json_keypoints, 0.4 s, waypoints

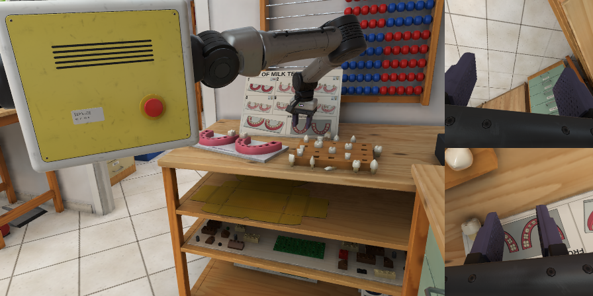R 363 -700 860, 16 -6 -99, 78 62 9, 41. L 448 15 1140, 0 0 -100, 0 -100 0, 94. Base. Camera -673 18 1196, 89 -32 -32, -36 -93 -6
{"right": {"points": [344.2, -692.7, 978.0, 339.8, -718.5, 857.0, 387.0, -680.8, 862.5]}, "left": {"points": [448.5, 15.3, 1260.2, 448.4, -41.8, 1140.3, 448.4, 72.2, 1140.2]}, "base": [0.0, 0.0, 0.000]}

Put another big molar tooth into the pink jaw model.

{"right": {"points": [290.9, -779.1, 943.0, 296.6, -807.9, 822.7, 339.3, -765.4, 829.9]}, "left": {"points": [448.6, 15.4, 1260.3, 448.6, -41.7, 1140.3, 448.5, 72.3, 1140.3]}}
